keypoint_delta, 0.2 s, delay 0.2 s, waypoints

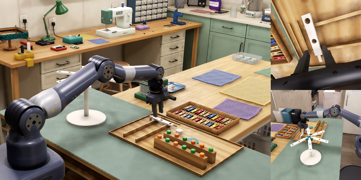R 142 798 1841, 13 98 16, -66 21 -72, 34. Base. Camera 869, 1 35 94, 100 -4 0

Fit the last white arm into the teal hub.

R502514502503500503497502496 B500500500
